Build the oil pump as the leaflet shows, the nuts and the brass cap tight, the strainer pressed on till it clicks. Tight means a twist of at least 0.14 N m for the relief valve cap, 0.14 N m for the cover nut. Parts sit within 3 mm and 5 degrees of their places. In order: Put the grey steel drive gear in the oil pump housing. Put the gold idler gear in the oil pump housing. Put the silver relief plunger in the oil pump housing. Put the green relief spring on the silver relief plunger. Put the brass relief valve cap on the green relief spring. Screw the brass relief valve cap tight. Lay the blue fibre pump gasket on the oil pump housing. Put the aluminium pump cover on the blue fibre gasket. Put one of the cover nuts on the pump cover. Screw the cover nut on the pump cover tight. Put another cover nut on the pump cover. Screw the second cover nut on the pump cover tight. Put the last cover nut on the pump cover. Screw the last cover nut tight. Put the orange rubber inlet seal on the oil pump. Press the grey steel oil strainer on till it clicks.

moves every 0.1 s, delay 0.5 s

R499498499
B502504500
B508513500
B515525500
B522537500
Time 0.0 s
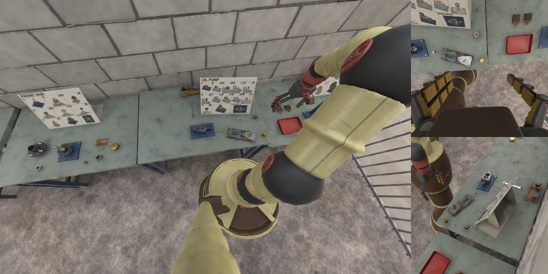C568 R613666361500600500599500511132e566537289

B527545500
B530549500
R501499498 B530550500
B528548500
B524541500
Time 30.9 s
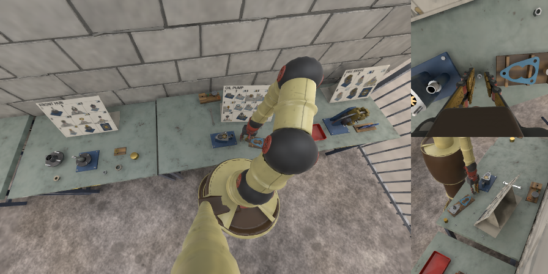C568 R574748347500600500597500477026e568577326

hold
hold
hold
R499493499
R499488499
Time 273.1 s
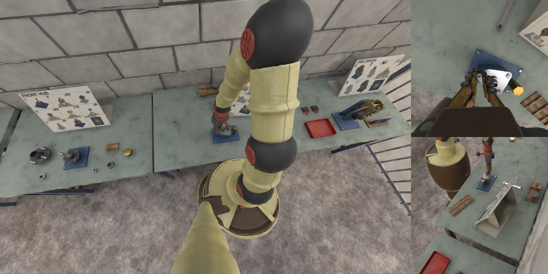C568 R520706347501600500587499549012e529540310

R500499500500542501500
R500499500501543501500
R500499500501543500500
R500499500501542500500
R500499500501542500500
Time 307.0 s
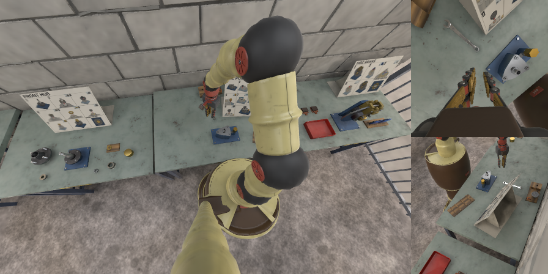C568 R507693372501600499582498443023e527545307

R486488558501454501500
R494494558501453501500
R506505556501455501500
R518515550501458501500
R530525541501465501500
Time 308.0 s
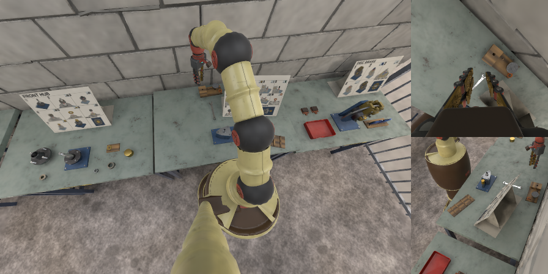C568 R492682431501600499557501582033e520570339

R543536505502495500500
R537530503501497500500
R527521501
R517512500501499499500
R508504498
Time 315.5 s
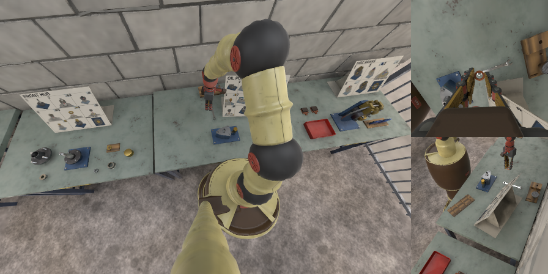C568 R507694382500600501516499599026e528548312

R523504479499507499500
R513506490
R506508496
R502505499
hold
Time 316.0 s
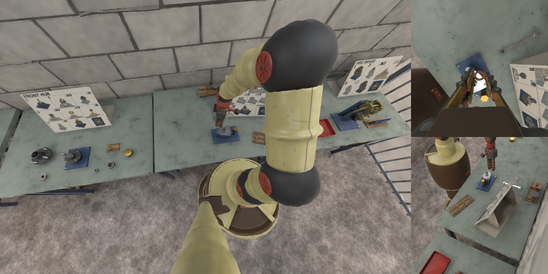C568 R524697354499600501530499595026e536541297

hold
hold
R501499499500501501500
hold
R501500500500500500500
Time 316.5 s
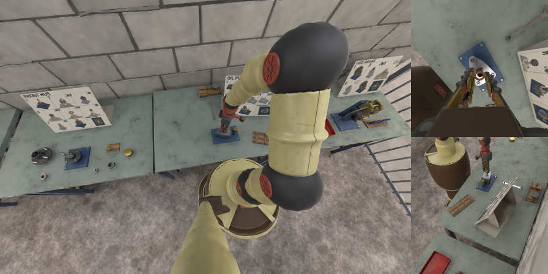C568 R530701348500600500536500593026e538541296

R501500500
R501501499
R502501499
R502502499500506500500
R502502500500517500500
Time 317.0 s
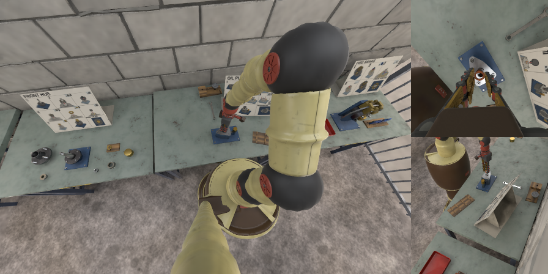C568 R530701348500600500537500593026e538541296

R501503500500525500500
R501503499500528500500
R501502499500528500500
R501503499500527501500
R500503499501527501500
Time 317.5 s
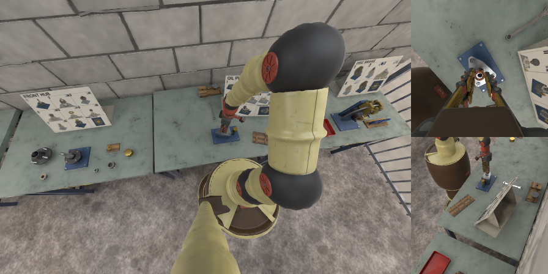C568 R531702348500600500540500592026e538542298

R500503499501528500500
R500503499500528500500
R500504499500527500500
R500503499500521501500
R500501499500510501500
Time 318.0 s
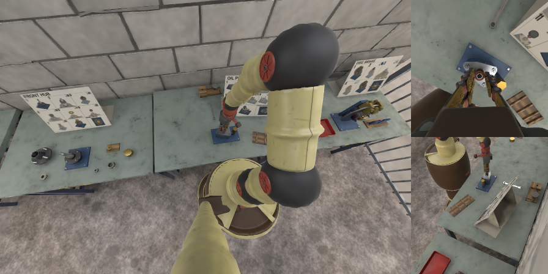C568 R531704348500600500579500561026e538543299

R500497499500493500500
R500497499
hold
hold
hold
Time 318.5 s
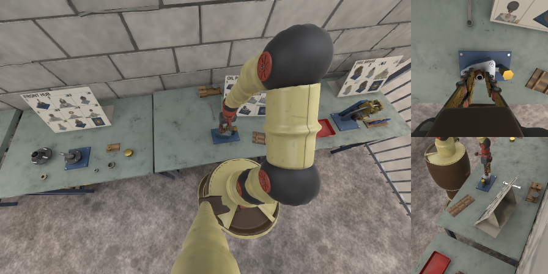C568 R531706348500600500599500517026e537544301

hold
R500498499500498501514
R500498499500498501509
hold
hold
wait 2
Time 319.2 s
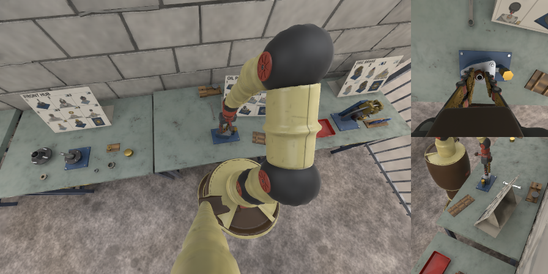C568 R531706348500600500597500523026e537544301

hold
hold
hold
hold
hold
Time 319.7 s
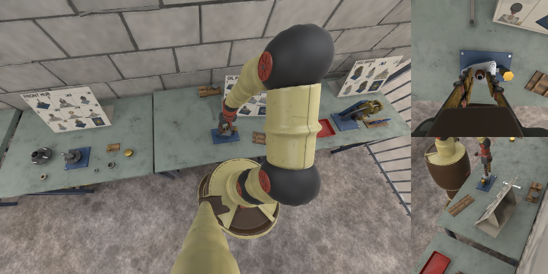C568 R531706348500600500597500524035e538544301

R502499499
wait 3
R501493499
R500487500
R499485504
R496486510500499500500
R490485522
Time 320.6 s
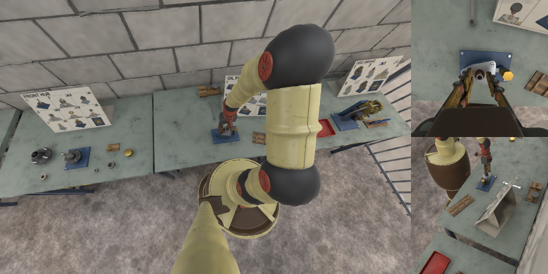C568 R531706348500600500597500524035e538544301

R484485534500499500533
R480486544
R477487550
R477490554
R478494554501501500500
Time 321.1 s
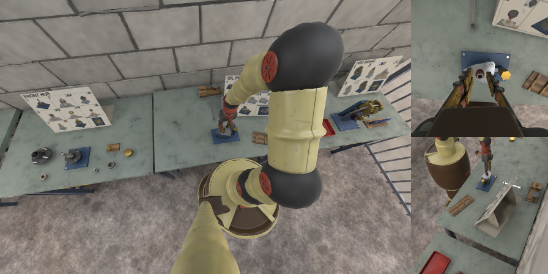C568 R530701351500600500597500525035e538542298

R480499555501502500500
R482502556501503501500
R484505556501504501500
R487507557501504501500
R490511557501505500500
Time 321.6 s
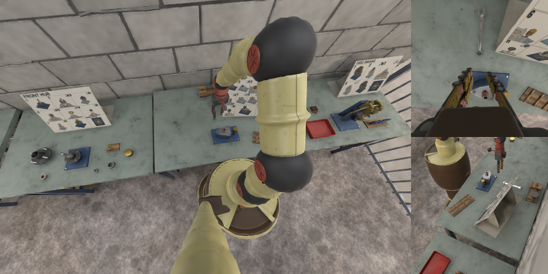C568 R519694375500600499597500526040e533546308

R494513557502506500500
R498516556502506501500
R504517556502506501500
R511520554502507500500
R517520551502508500500
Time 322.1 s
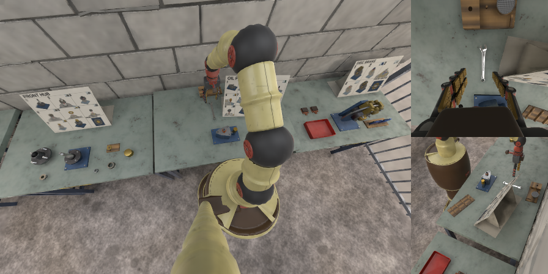C568 R509696405500600499598500520068e528559328

R521519543501507501500
R522515534502506501500
R519510521502505500500
R514505511
R507501504
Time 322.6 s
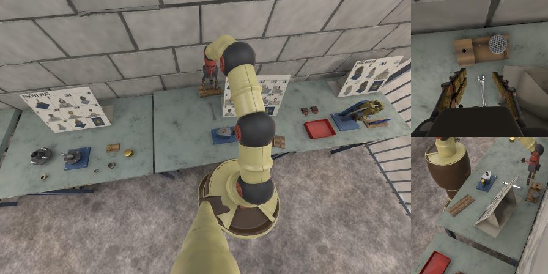C568 R509706436500600499600500509068e526583347

hold
R501498499501501500500
hold
hold
R505501500
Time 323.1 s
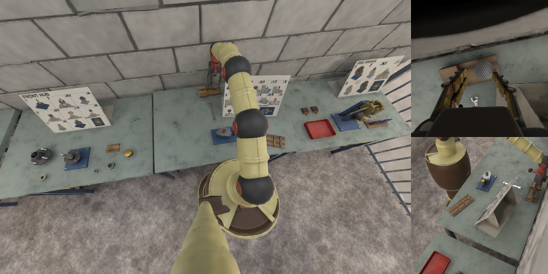C568 R518714452500600499600500499068e531601356

R507504501
R508508501500501500500
R507510501500502500500
R504510500
R502508498
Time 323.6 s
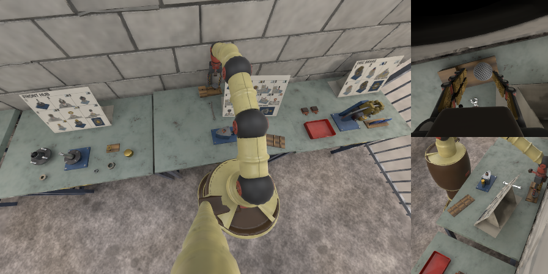C568 R519714453500600500600500498068e531601357

R501504498
hold
hold
R501497498500500500477
hold
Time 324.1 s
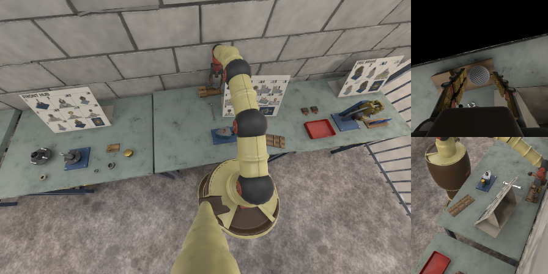C568 R521719454500600500600500496068e532605358

R501498499
hold
hold
hold
hold
hold
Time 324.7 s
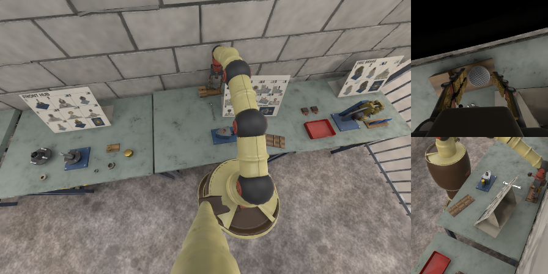C568 R521720454500600500600500496068e532606358

hold
hold
hold
hold
R501498498
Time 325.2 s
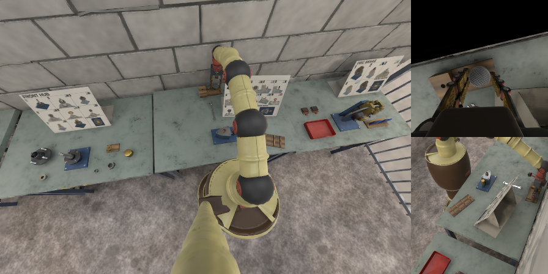C568 R521720454500600500600500496054e532606358

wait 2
R501492498
R500486497
R495483492500499500500
R490484484500498500500
R484480473500497500500
R480475461500496500500
R482473450500496500500
R488472444499497500500
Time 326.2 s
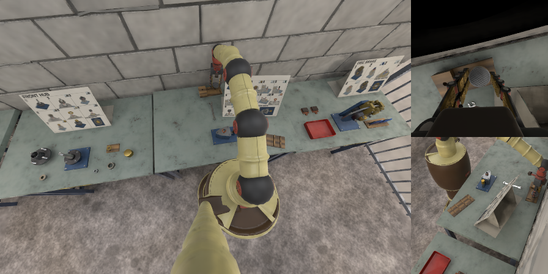C568 R521717453500600500600500496054e532604357

R495474441498498501500
R501476440498498500500
R506478439
R509480439
R513482438
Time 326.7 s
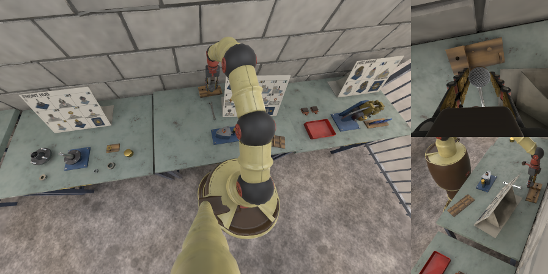C568 R512706434501600502600499502054e528583347

R516484438
R519486439499501500500
R521489440499502500500
R523492440498503500500
R524495440498503500500
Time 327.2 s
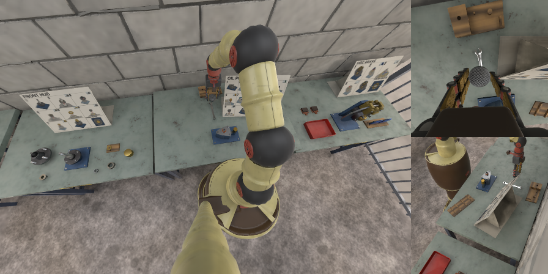C568 R513695402500600501600500505054e529558326

R524499443499503500500
R523502448499503500500
R518504460499503500500
R514505472498503499500
R508507486
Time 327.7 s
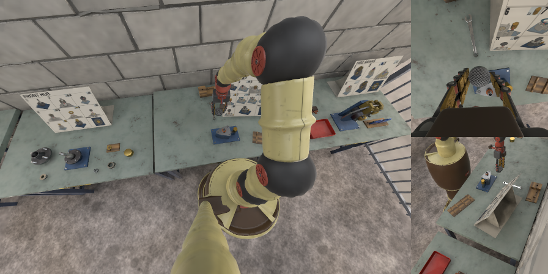C568 R523690370500600501600500502054e535543303

R503509495
R501506499500500500500
hold
hold
hold
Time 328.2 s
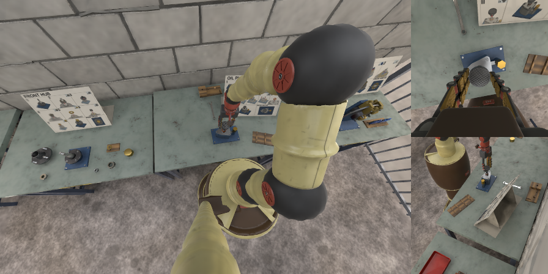C568 R531692349500600500600500496054e539538289

hold
R501501500
R500503499500499500500
R500503499500492501500
R501502499500484501500
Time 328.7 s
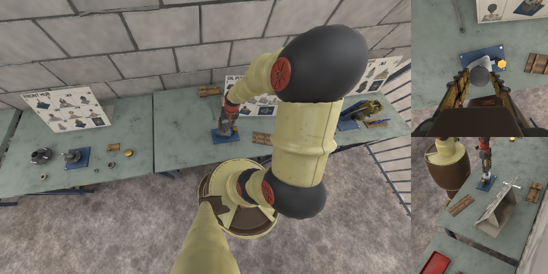C568 R532695348500600500600500496054e539539290

R502502499501481500500
R501502499501481500500
R501502498500481500500
R502502498499483500500
R502501498499489500500
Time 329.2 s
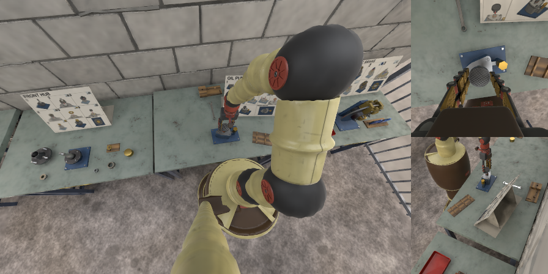C568 R531696348500600500600500505054e539539292

R502500498
hold
hold
R502500498
R502501498
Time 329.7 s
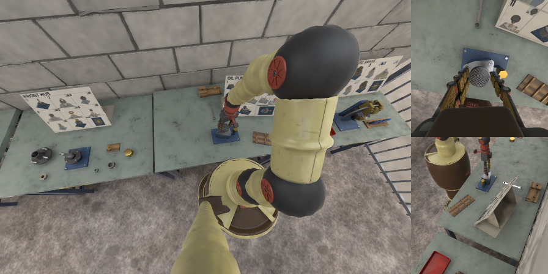C568 R531698348499600500593501537054e539540293

R502502498
R502502498
R502502498
hold
R501501498
R501502497
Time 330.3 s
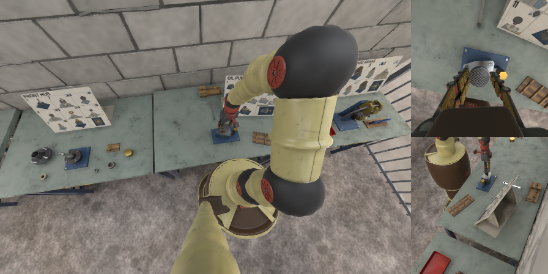C568 R531698348499600500592501539054e539540293

R502503497
R502502497
hold
hold
R502501497
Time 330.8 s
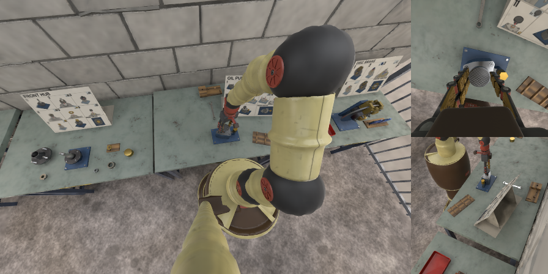C568 R531699348499600500592500539054e539541294

R502500497
R502499497
R502497497
hold
hold
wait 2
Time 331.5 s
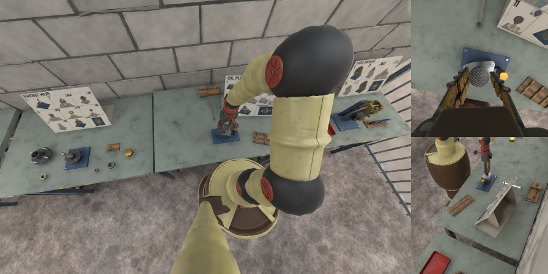C568 R531699348500600500592500539054e539541294

hold
hold
R501498499500500500500
hold
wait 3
R501499499
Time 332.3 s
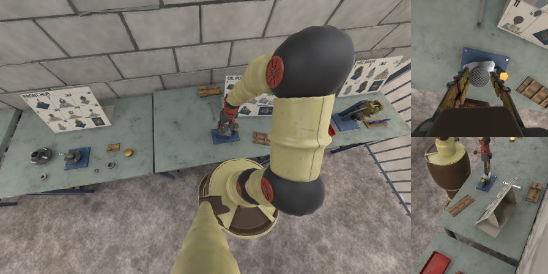C568 R531699348500600501592500539054e539541293

hold
hold
R501499499500500500515
R501499499500500500514
hold
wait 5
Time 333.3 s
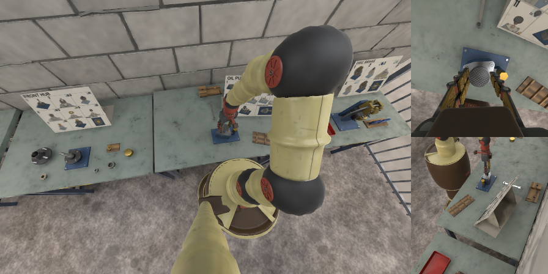C568 R531699348500600501592500539054e539541294

hold
hold
R501499500
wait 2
R501497499
R502492498
R503485497
R502476497
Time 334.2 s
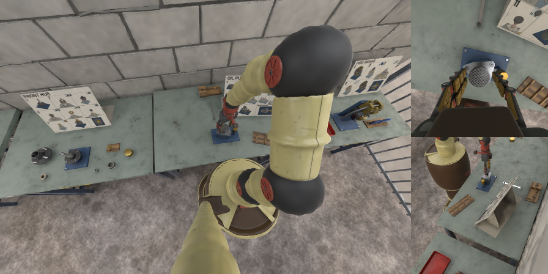C568 R531700349500600501592500539068e539541294

R502468497500500500532
R502459492
R503454486
R504458480
R505467477
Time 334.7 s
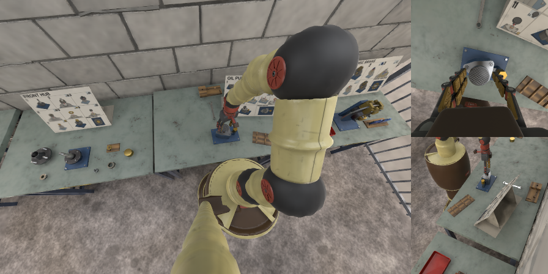C568 R531697348500600501592500539068e539539291

R504481481
R503493486
R502499493
hold
hold
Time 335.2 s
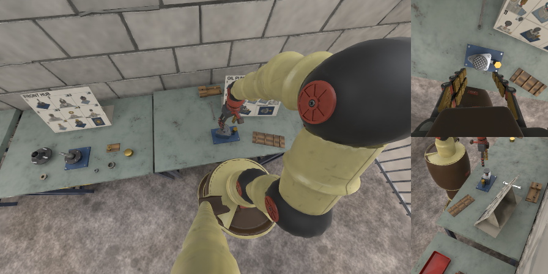C568 R532676343500600501592499539070e542531271

hold
hold
hold
R501498499
hold
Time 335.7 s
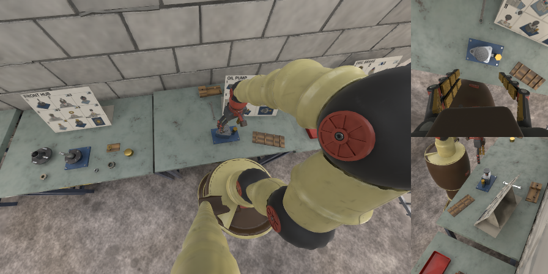C568 R533672337500600501592500539100e543530263

hold
hold
hold
hold
hold
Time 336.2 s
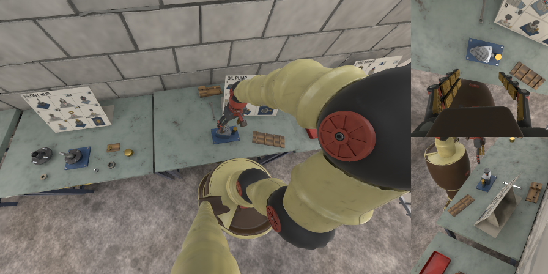C568 R533672337500600500592500539100e543530262

hold
hold
hold
hold
hold
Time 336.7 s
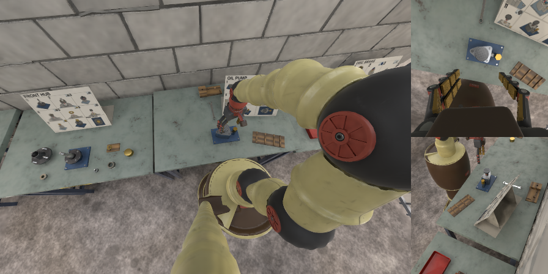C568 R533671337500600500592500539100e543530262

done
